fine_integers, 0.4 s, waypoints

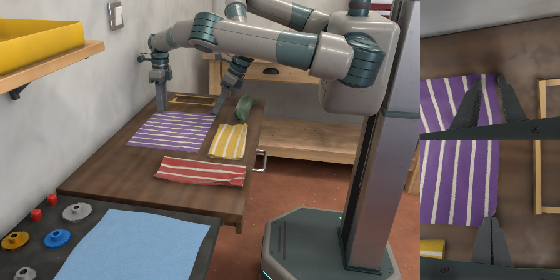R 508 -26 836, 41 5 -91, -9 -99 -9, 1. L 734 -29 823, 0 6 -100, -1 -100 -6, 30. Base. Camera 279 1210 1333, 18 -88 -45, -98 -20 1
50795,-2572,83563,-29965,1724,-6368,83,73363,-2891,82349,-30828,93,-3,2963,0,0,0

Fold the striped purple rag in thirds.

50830,-2585,83545,-29976,1719,-6362,0,73374,-2523,82107,-30765,99,-15,1913,0,2,-5
